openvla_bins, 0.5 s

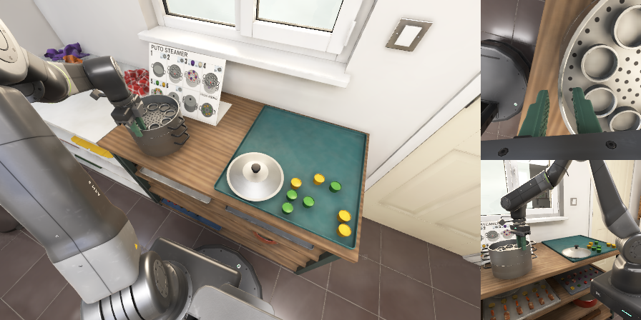R -374 -112 704, 0 59 81, 8 -81 59, 26. Base. Camera 1446, 0 -59 -81

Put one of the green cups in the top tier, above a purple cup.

173 110 69 129 142 147 124 128 128 128
